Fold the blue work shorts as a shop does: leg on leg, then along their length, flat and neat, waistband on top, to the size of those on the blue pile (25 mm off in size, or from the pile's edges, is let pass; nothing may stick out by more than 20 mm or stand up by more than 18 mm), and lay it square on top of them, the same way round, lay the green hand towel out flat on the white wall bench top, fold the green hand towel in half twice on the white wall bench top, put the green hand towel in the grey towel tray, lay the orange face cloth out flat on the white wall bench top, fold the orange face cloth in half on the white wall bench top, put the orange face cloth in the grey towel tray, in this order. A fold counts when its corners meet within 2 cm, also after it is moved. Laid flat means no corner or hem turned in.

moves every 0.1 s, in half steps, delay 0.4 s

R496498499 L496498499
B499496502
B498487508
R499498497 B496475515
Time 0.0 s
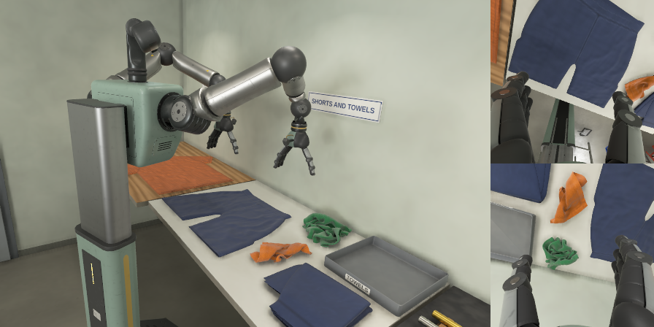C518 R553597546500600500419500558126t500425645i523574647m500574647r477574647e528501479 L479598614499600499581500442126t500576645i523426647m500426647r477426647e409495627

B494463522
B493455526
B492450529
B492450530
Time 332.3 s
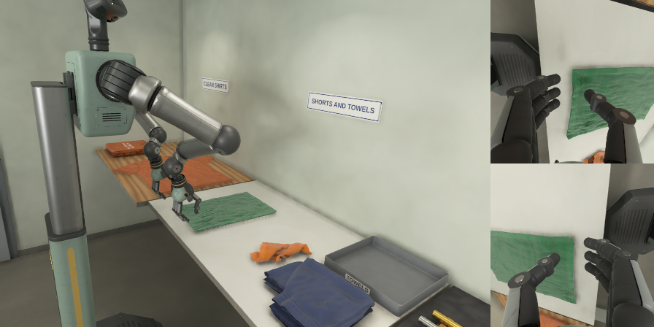C518 R448657558524596516421528446039t500471645i523527647m500528647r477528647e486562502 L412657613525596515581471551039t500529645i523473647m500473647r477473647e359561666

R511498504492472505500e512474502 L508498507498530510500
R509496505492470505500 L508496507498530510500
R510496508492470505500 L511496506498530510500
R508498507491470507500 L511498506498530510500
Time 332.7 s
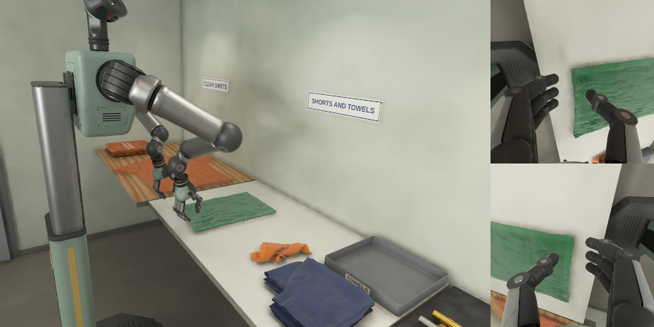C518 R449657559519597515428525435042t500469645i523529647m500529647r477529647e487559501 L413657614522597512588475540043t500531645i523470647m500471647r477470647e361559667

R508496507491470507500 L511496506498530510500
R510496508492470505500 L511496506498530510500
R510496508492470505500 L511496506498530510500
R509498505492472505500 L508498507498528510500
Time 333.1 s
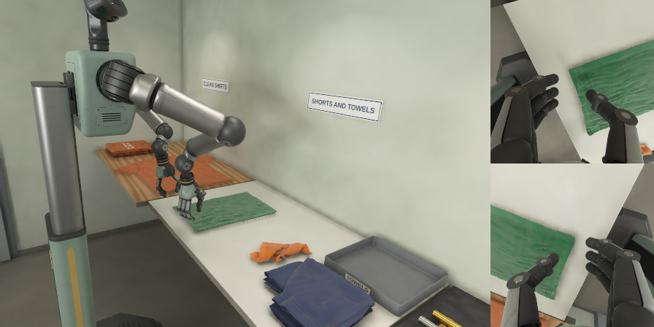C518 R452657560513598513443518419042t500469645i523530647m500529647r477529647e490554502 L415657616517598506596482519043t500531645i523470647m500470647r477470647e363556668

R509498505494474506500 L508498507499526508500
R507498505494478504500 L507498505499522508500
R504496501495486502500 L504496501500514506500
R500498500497492501500 L502496501499508502500
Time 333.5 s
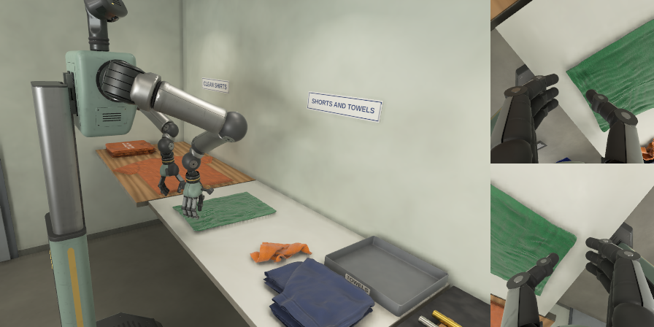C518 R454656562505600508463509408042t500469645i523530647m500529647r477529647e491551504 L418656617510599502599490497043t500531645i523470647m500470647r477470647e367553668

R500498500
hold
L499500497
hold
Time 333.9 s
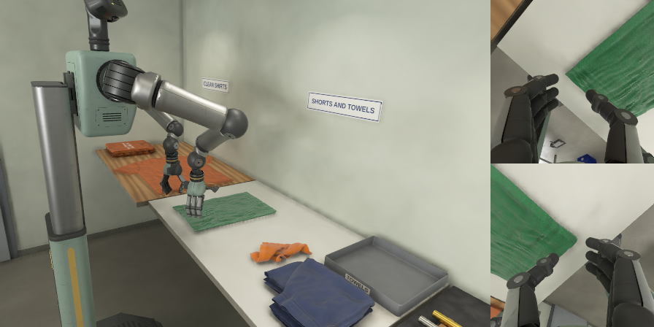C518 R455656563501600504479504402042t500469645i523530647m500529647r477529647e491549507 L419656619504600500598496480043t500531645i523470647m500470647r477470647e371552667

hold
hold
R499504497 L498502499
R499516497e501514503 L498514499e506514500
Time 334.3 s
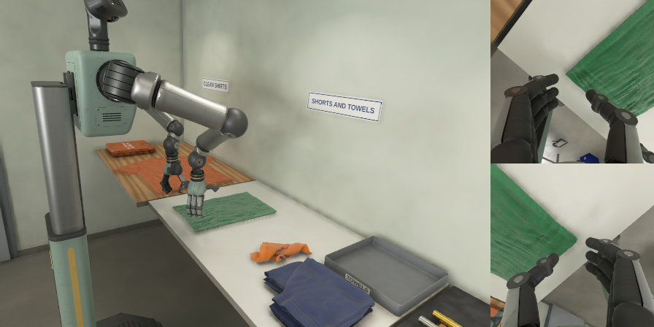C518 R455656564501600504480504402042t500469645i523530647m500529647r477529647e491549507 L419656619504600499598496479043t500531645i523470647m500470647r477470647e370552667

R498532499e501532504 L499532497e506532500
R498546499e499544502 L499546497e505546498
R499550497e497548501 L500550500e503548497
R499550497e498548499 L498550499e503548497
R498544499e500546500 L499544497e503546499
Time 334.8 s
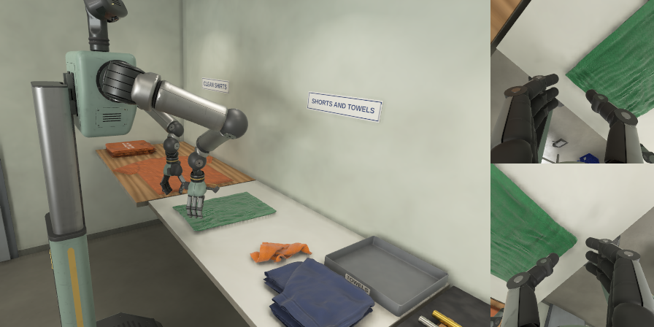C518 R456659563501600504480504402042t500469645i523530647m500529647r477529647e491552507 L419659619504600500598496479043t500531645i523470647m500470647r477470647e371555667

R498532499e502538501 L499532497e502540501
R499518497e502524501 L498518499e504526501
R499504497 L498504499e502510501
hold
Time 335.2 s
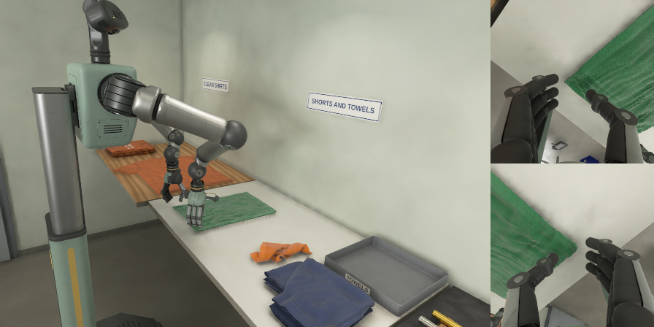C518 R456669563501600504480504402042t500469645i523530647m500529647r477529647e491560507 L419669619504600499598496479043t500531645i523470647m500470647r477470647e371563667

hold
hold
R498502499 L499502497
R497510501 L498510499
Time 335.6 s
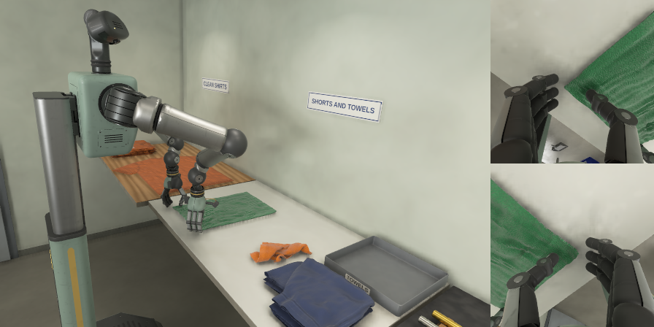C518 R456673564501600504480504402042t500469645i523530647m500529647r477529647e491566507 L419673619504600499598496479043t500531645i523470647m500470647r477470647e371569668

R497518501 L497518501
R496520501 L498520499
R497518503 L498520499
R497512501 L498512499
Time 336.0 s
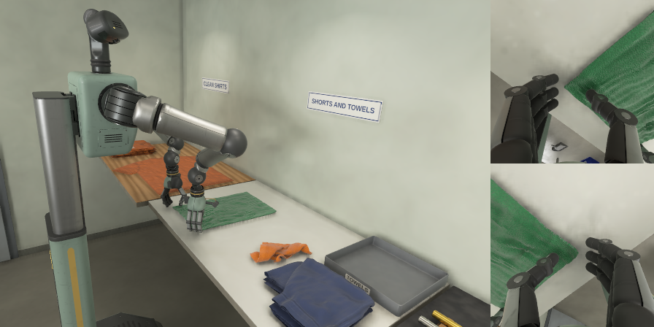C518 R455674564501600504480504402042t500469645i523530647m500529647r477529647e491566508 L419674619504600499598496479043t500531645i523470647m500470647r477470647e371569667

hold
hold
hold
Rt500499500
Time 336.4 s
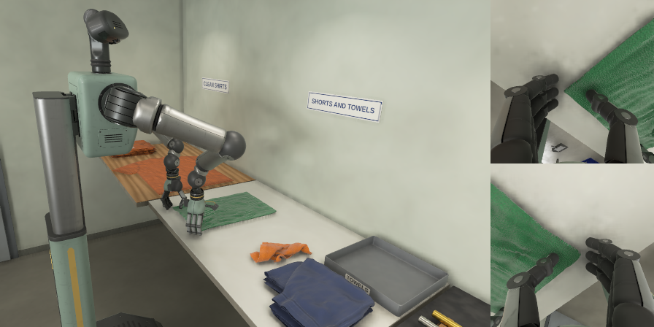C518 R455678564501600504480504402042t500469645i523530647m500529647r477529647e490568509 L419678619504600499598496479043t500531645i523470647m500470647r477470647e371571667

R498502499m500501500r500501500
L498502499500500500500
Rt500501500m500499500r500500501 Lt500499500i500501500m500501500
R499502502t500504499i500498500m500498500r500498500 L501500498t500495499i500502500m500502500r500502500
Rt500509498i500495499m500495499r500496499 L503500497t500490498i500505499m500505499r500505499
R499502504t500515496i500492498m500492498r500492498 L505502498t500484495i500508498m500508498r500508498
R499500504t500513497i500492499r500492499 L503500499t500486496i500508498m500508498r500508498
R501500504t500515495i500491498m500491498r500491498 L503500499t500485495i500509498m500509498r500509498
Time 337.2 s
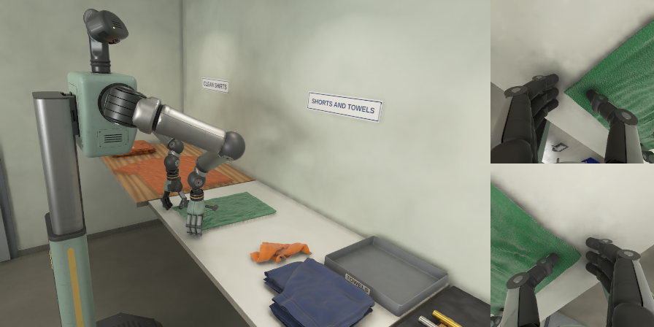C518 R455678564501600504480504402042t500469645i523530647m500529646r477529646e490569509 L419678619504600499598496479043t500531645i523471647m500471647r477470646e371571667

Rt500512497i500492499m500492499r500492499 L503500499t500489497i500508499m500507499r500508499
R499500502i500493499r500493499 L503500497m500506500
R499502502i500495500m500495500r500495500 L503500497t500496500i500505500m500505500r500505500
R499502502t500501501 L503502497t500499501m500503500
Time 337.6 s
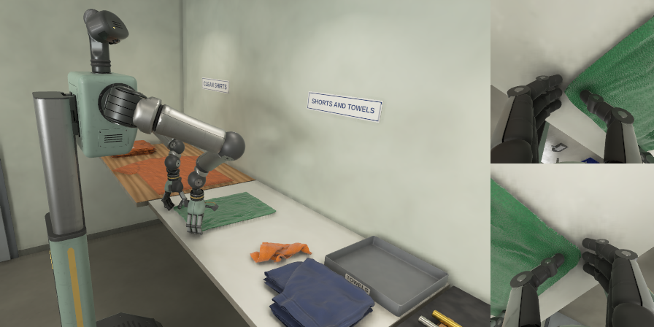C518 R455679565501600504480504402024t500480642i523523645m500522645r477523645e490569510 L420678619504600499598496479024t500519642i523477645m500478645r477477645e372571666

R499502502t500498502i500499501m500499501r500499501 Lt500502503i500501501m500501501r500501501
Rt500496503i500501501r500501501 Lt500504503i500499501m500499501r500499501
Rt500495504m500501502r500501502 Lt500505503
Rt500494503i500502501 Lt500505503i500499501m500499501r500499501
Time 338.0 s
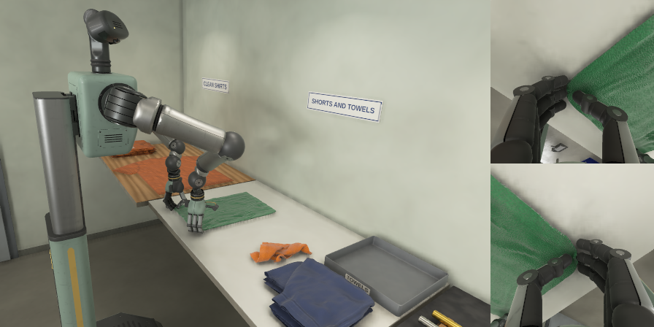C518 R455679566501600504480504402006t500491639i523514644m500514644r477514644e489569510 L421679619504600499598496479006t500509639i523486644m500486644r477485644e373572666

Rr500502501 Lm500498501r500498501
Rt500495502i500501501r500501501 Lt500505502i500499501
Rm500501501 Lt500505502m500499501r500499501
R500504500t500496502 L500504500i500499501m500499501r500499501
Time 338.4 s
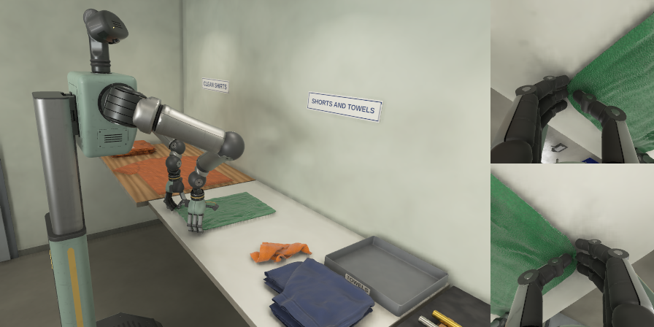C518 R455679567501600504480504402007t500490641i523514645m500514645r477514645e489569510 L421679618504600499598496479007t500510641i523486645m500486645r477486645e373572666

R500502500t500495503i500501501r500502501 L501502498t500505503m500498501r500498501
R499502502 L503502499i500498501
R499502502t500500501i500498500m500499500r500499500 L503502499t500500501i500501500m500501500r500501500
R499502502t500506498i500495499m500495499r500495499 L503502499t500494498i500504499m500504499r500504499
R501502503t500512495i500492497m500492497r500492497 L503502499t500489495i500508497m500508498r500507498
Rt500514494i500491497m500491497r500491497 Lt500486494i500509497m500509497r500508497
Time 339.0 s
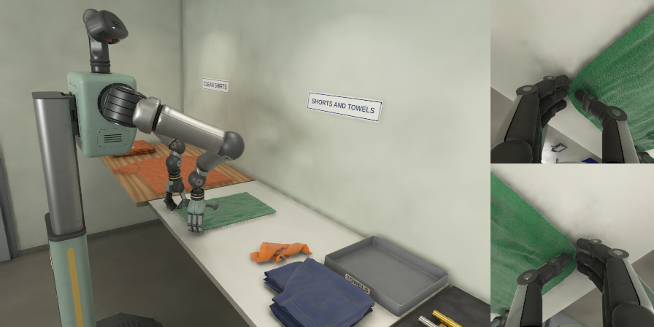C518 R455679567501600504480504402010t500486643i523516646m500515646r477515646e489569511 L422678618504600499598496479011t500513643i523485646m500485646r477484646e373572666

R498500499m500493498r500493498 L501500498i500507498r500507498
R498500499t500510496i500496499m500492498 Lt500490496m500508498
Ri500497499r500497499 L499500497t500490496i500503500r500503500
R498502499m500491497 L499502497r500502500
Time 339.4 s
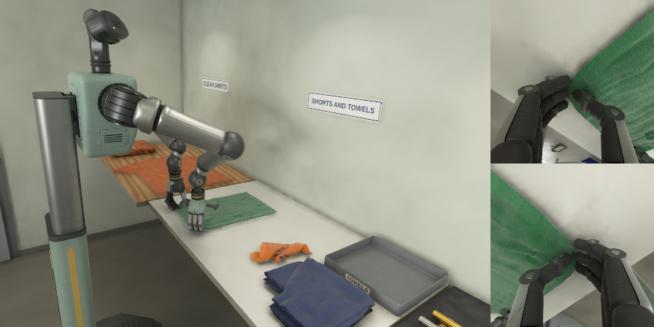C518 R456679568501600504480504402001t500492641i523510645m500511645r477510644e489569511 L422679618504600499598496479002t500508641i523490645m500488645r477489645e373572666

Rt500508497i500498500r500498500 Lm500510497
Rt500507497i500499500 L498502499
R499502497m500491497 Lt500492496
Rt500510495i500498499m500489497r500497499 Lt500489495i500502499m500511497r500502500
hold
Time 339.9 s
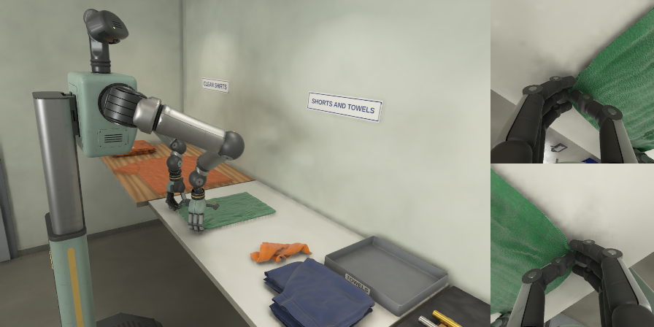C518 R456679568501600504480504402000t500495641i523505643m500512646r477505644e489569511 L423679618504600499598496479001t500506642i523496644m500487646r477495643e374572665

Rr500497499
Ri500498500r500497499 L498502499t500489494i500502499m500512496r500502499
R499502497t500511495m500489496
Li500502500
R499500497i500498499m500488496r500497499 L498500499
hold
R499502497t500511494
Lt500488494m500513496
Ri500498500
hold
Lr500501500
R499500497m500487496 L498498499
R499494497t500512494r500497499 L498494499
R501486498500502500500 L500486500500498500500i500501500
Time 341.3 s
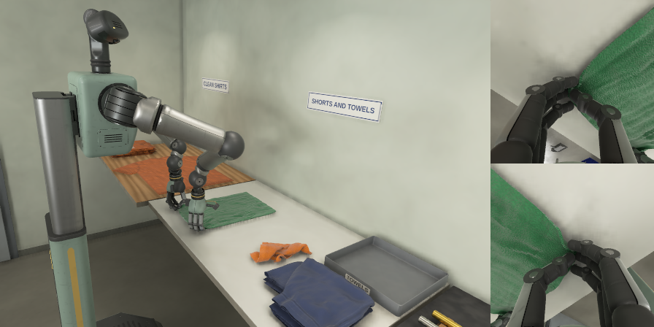C518 R456678568501600504480504402000t500495642i523502643m500512647r477503643e489569511 L423678618504600499598496479001t500505642i523499643m500486646r477497643e374572665

R503476499m500486495 L501476503500496500500m500514495r500501500
R504470499500504500500i500498499r500498500 L501470503500494500500t500489494m500515495
R506466500500506500500t500508496m500485494 L503466503500494500500
R510466502500510500500 L506466506502492501500t500489494
R512468502500512500500r500499500 L508468507500488500500t500489494i500501500r500501500
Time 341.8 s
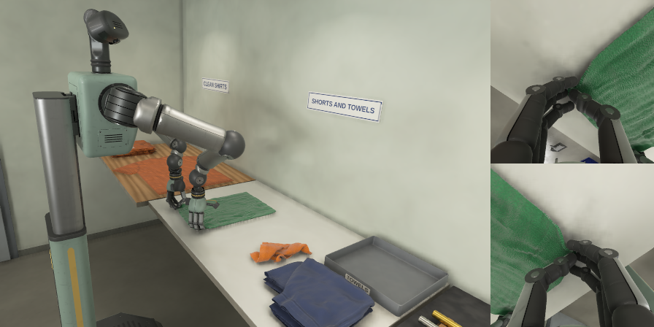C518 R456676568501600504479504402000t500500640i523501643m500513648r477500643e490567511 L423676619504600499598496481000t500504642i523500643m500486647r477498643e373570666

R513470505500512500500i500499500m500486494 L510472508500486500500
R515470505500512500500 L513472511500486500500
R516472508501514498500 L516472510500488500500m500516495
R520474509501514498500t500507496i500499500 L517474512500488500500
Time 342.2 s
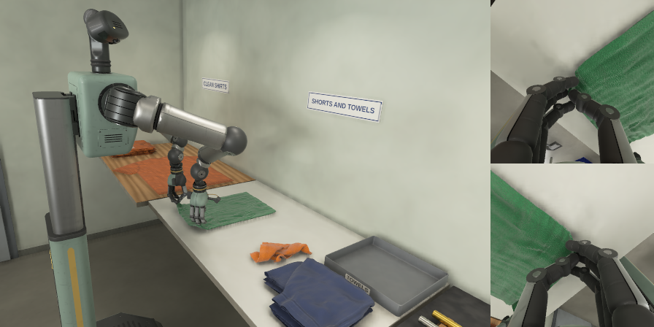C518 R458670568501600504473504404000t500501640i523500642m500511648r477499643e491564510 L424669620504600500599496486000t500503642i523500643m500485648r477499643e373568667

R521476512500512500500 L521476514500488500500t500489494i500501500
R525478513500514500500r500499500 L522476516501486498500m500517494r500501500
R525482513500514500500t500506497m500485494 L524480517501486498500t500490495
R518488509500508500500 L517488512500490500500
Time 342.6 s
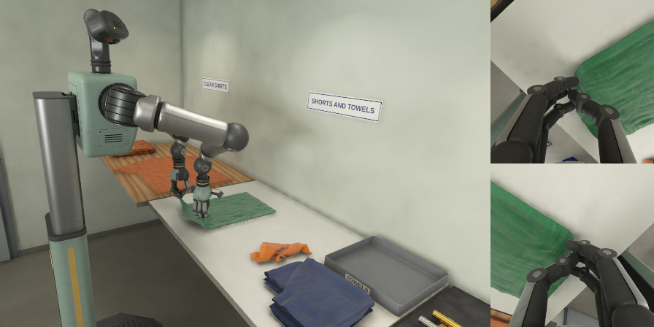C518 R462663570502600504464504407000t500502639i523499642m500511648r477498643e492561509 L427664623504600500600496496000t500502641i523501643m500485648r477500643e374565668

Li500501500m500518493r500501500
R500498500t500506497 Lt500492496
Ri500499500 Lr500501500
Rt500502500i500502501m500487495r500502501 Li500501500r500501500
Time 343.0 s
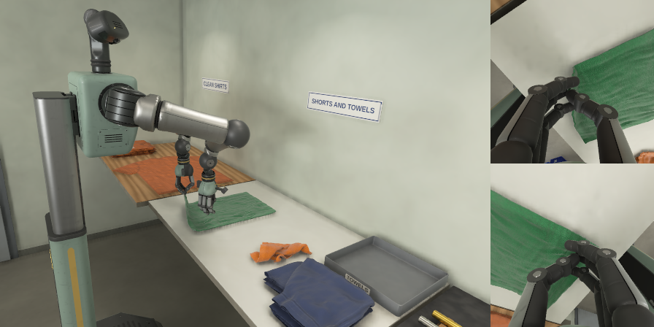C518 R467659573502600504455504411000t500502639i523498642m500511648r477498643e493558509 L432659626505600500600495506000t500499640i523501643m500485649r477500643e375562669

Rt500498501i500504502m500490496r500504501 Lm500519493
R496500494502498501500t500491503i500509503m500496498r500509503 Lr500501500
R488500491503496499500t500479504i500518503m500508499r500517503 Lt500493496i500501499
R480502484506494496500t500474504i500519502m500518500r500522503 Lm500519492
R473504480510490495500t500474503i500521502m500516500r500517501 Lt500492496
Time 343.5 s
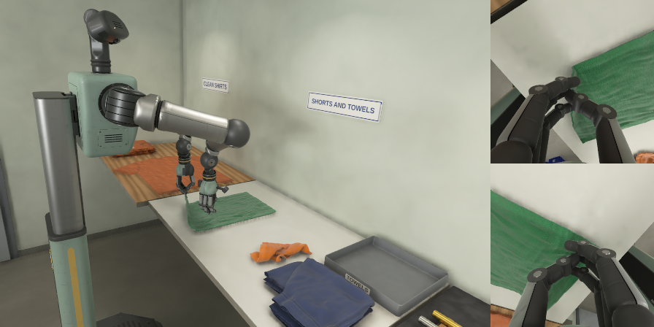C518 R468659573502600504455504411000t500502640i523499643m500511648r477498643e493558510 L433659627504600500600496507000t500497640i523502643m500485649r477501643e376562668

R470506476512486496500m500512499r500515500
R472510477512484496500i500509500m500505499r500509500
R472514477512486496500t500496500 Lr500501500
R474518478512486496500
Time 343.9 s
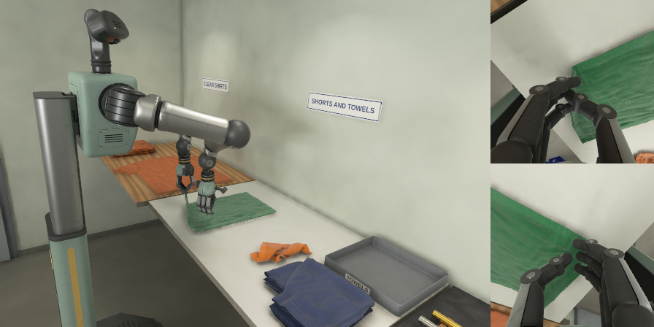C518 R466659572503600506457507410013t500487643i523513646m500517647r477513646e493558508 L433659627504600500600496507000t500497640i523503642m500486650r477502643e376562668

R480522480514488497500m500499500
R482526481516488497500m500499500
R483528481516488497500
R487528483514490497500
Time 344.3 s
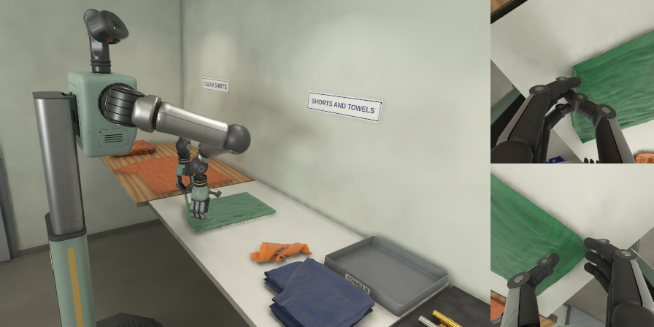C518 R459662567505599515468516407041t500470645i523527647m500528647r477527646e494561500 L433659627504600500600496507000t500497640i523504642m500485650r477502643e375562668

R490524486510494497500
R495514492507496498500
R497506497
hold
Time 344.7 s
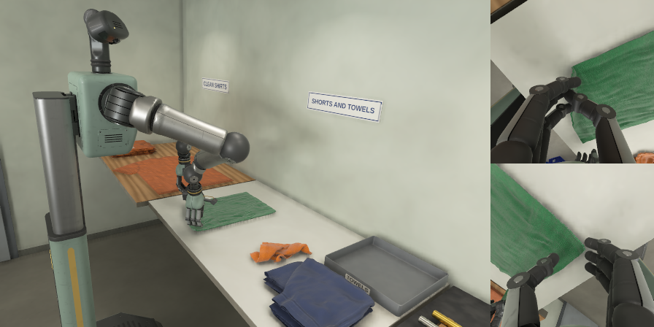C518 R456667564506596526477527407040t500470645i523528646m500528647r477528647e493566489 L433659627504600500600496507000t500497640i523504642m500485650r477503643e376562668

hold
hold
hold
hold
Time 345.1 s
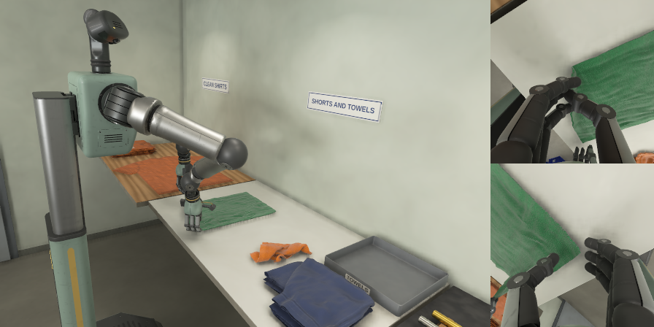C518 R455671562507595532480532407040t500470645i523528646m500528647r477528647e491568484 L433659627504600500600496507000t500497640i523504642m500485650r477503643e376562668

R497498501
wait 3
R496508501
R494516504
R494518504
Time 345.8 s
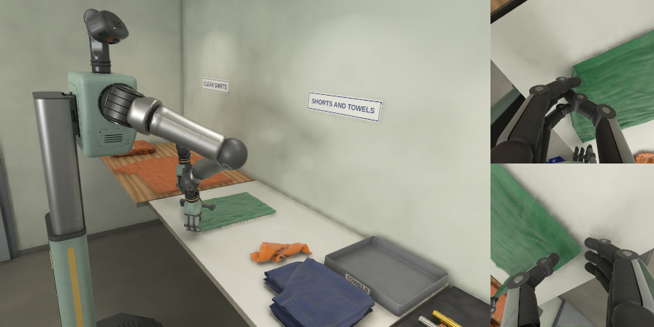C518 R455671562507595532480532407040t500470645i523528646m500528647r477528647e491568484 L433659627504600500600496507000t500497640i523504642m500485650r477503643e376562668

R496518505
R496518505501498498500
R496518505
R497510508
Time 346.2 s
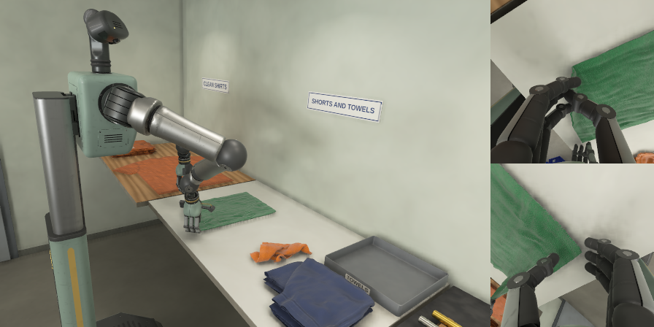C518 R454674563507595532480532407040t500470645i523528646m500528647r477528647e491570485 L433659627504600500600496507000t500497640i523504642m500485650r477503643e376562668

R500506511
R501504515m500502501r500502501
R503504516i500501501
R503504516m500503501r500503501
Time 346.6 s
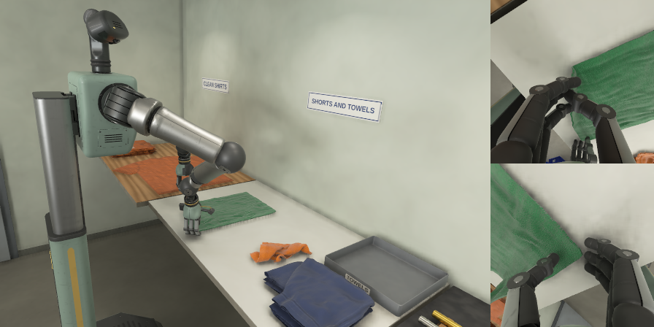C518 R453677564507595532481532407039t500470645i523527646m500526646r477526646e490572486 L433659627504600500600496507000t500497640i523504642m500485650r477503643e376562668

R503504514
R503504514
R503504514i500502500m500503500r500503501
R503504514
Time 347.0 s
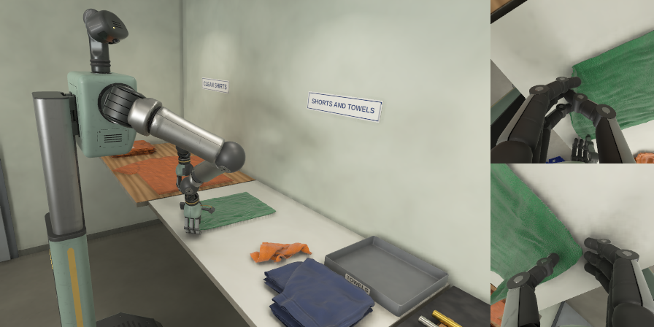C518 R454677567507595531481532407039t500470645i523527646m500526646r477527646e490573489 L433659627504600500600496507000t500497640i523504642m500485650r477503643e376562668

R503504516i500502501m500503501
R503504516i500501501r500503502
R503504514
R503506514m500501501
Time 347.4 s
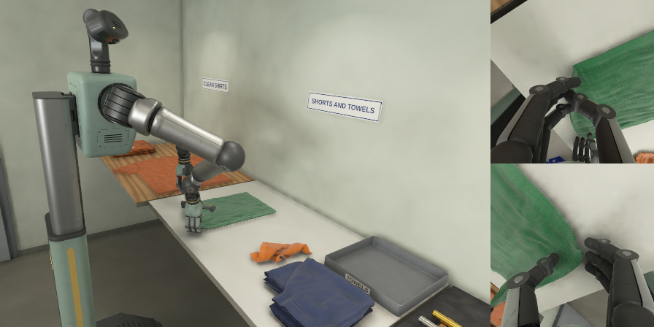C518 R454676570507595531481532407041t500470645i523528646m500528646r477528646e490573492 L432659627504600500600496507000t500497640i523504642m500485650r477503643e376562668

R503506514r500502501e499500515
R503506510m500500501r500502501e500500511
hold
Rm500500501
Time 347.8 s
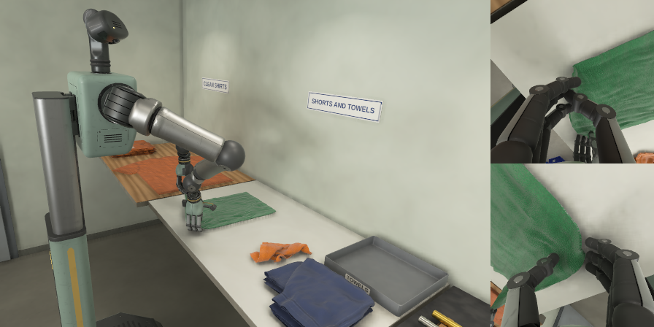C518 R455676573506595531481532407042t500470645i523529647m500530647r477529647e490573494 L432659627504600500600496507000t500497640i523504642m500485650r477503643e376562668

hold
Rt500501500i500499499m500499500r500500501
R501508503496502501500
R501508504487502502500i500499500m500499500r500499500
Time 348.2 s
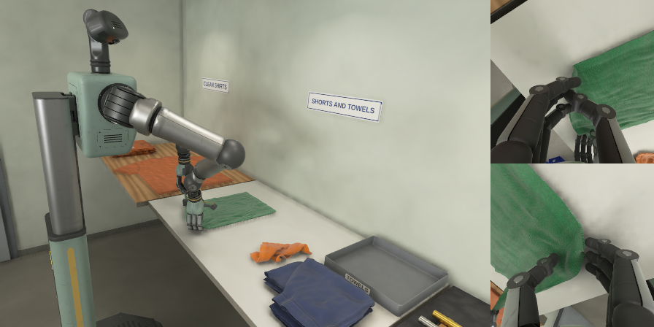C518 R455676574506595531481532407041t500470645i523529647m500529647r477528647e490572496 L432659627504600500600496507000t500497640i523504642m500485650r477503643e376562668

R502506505484502503500t500502500i500499500m500499500r500499500
R502506505484502503500t500505499i500497500m500497500r500498500
R501506503483502500500t500507499i500496500m500496500r500497500
R500506500483500500500t500504499i500497500m500497500
R500506500482500502500t500498501i500501501m500502501r500501501
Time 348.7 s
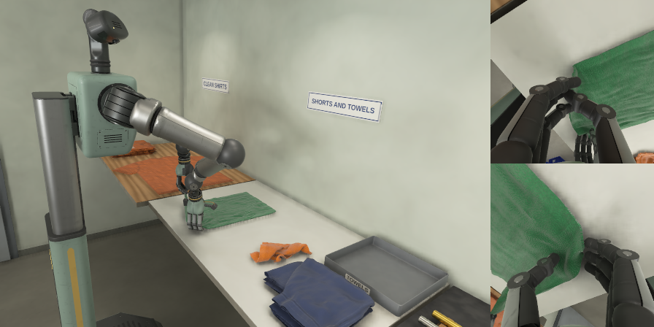C518 R455677574505597525480525405039t500471645i523527646m500527646r477527646e490572502 L433659626504600501600496507000t500497640i523504642m500485650r477503643e376562668

R502506501484502503500t500497501r500503501
R501504498491502501500m500504501
Rr500504501
R499502496498500499500i500503500m500504500
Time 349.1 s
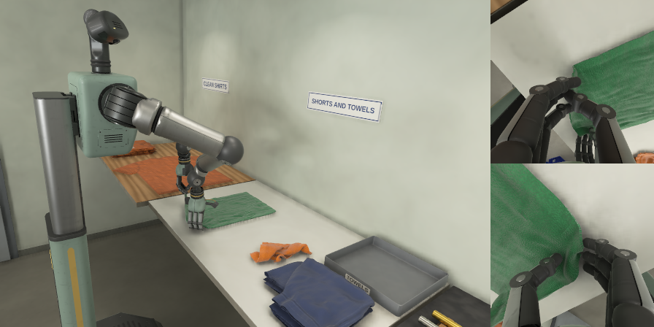C518 R455678575503599514480514403030t500475644i523524646m500523646r477524646e488572509 L433659627504600500600496507000t500497640i523504642m500485650r477503643e376562668

Rt500499500m500504500r500504501
Ri500503500m500504500r500504501
Rt500499500m500503501
Rt500501500i500499500m500500501r500501500
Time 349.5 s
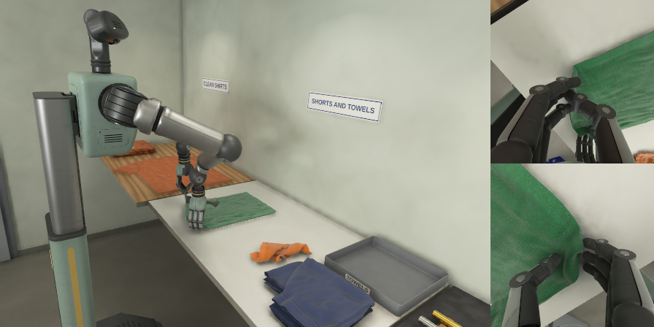C518 R455678575501600506479506402033t500473645i523524647m500524646r477524646e487572514 L432659627504600500600496507000t500497640i523504642m500485650r477503643e376562668

R499504496i500499500
Rt500506499i500497500m500498500r500497500
Rt500511497i500495499m500495499r500495499
Rt500514496i500493499m500494499r500493499
Rt500513496i500492498m500492498r500492498
R501502498t500510497i500493499m500493499r500493499
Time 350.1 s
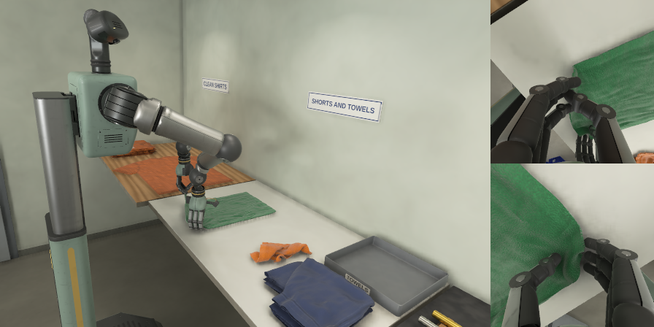C518 R455678575501600505479505402035t500474645i523526646m500526646r477524646e487572515 L432659627504600500600496507000t500497640i523504642m500485650r477503643e376562668

R499502496i500495499
R499502496t500502500i500498500
Rt500498502m500499501r500499501
Rt500496502i500501501m500501501r500501501
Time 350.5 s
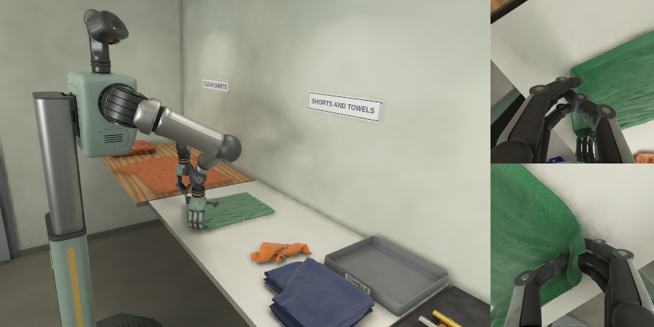C518 R455679575501600505479505402016t500486641i523519645m500520645r477517645e487572515 L433659627504600500600496507000t500497640i523504642m500485650r477503643e376562668

R501504498t500496503r500502502
Rt500496502i500501501m500502501
Rt500496502
R499504497t500495503i500502502m500502502r500503502
Rt500497501i500502501m500503501
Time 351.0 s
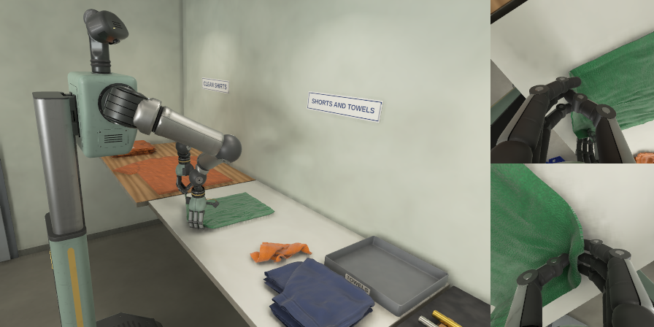C518 R455679575501600505479506402012t500487642i523516645m500517645r477514645e487573514 L432659627504600500600496507000t500497640i523504642m500485650r477503643e376562668

R499504496t500501500i500500501m500501501r500501501
R499504496t500504499i500499500m500499500r500499500
hold
Rt500507498i500497500m500497500r500498500
Rt500509497i500495499m500496499r500496499
Rt500512495i500494498m500494498r500494498
R499502497t500511495i500494498m500494498r500494498
R499502496t500510496i500494499m500494499r500494499
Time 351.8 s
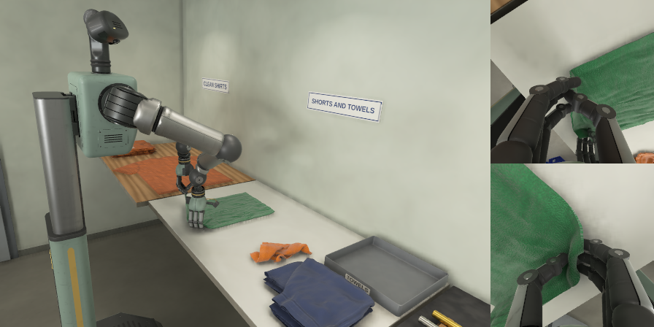C518 R455679575501600505479506402013t500486643i523516646m500517645r477514645e487572514 L432659627504600500600496507000t500497640i523504642m500485650r477503643e376562668

Ri500496499r500496499
R499504496
Rt500508497
Rt500506498i500499500r500498500
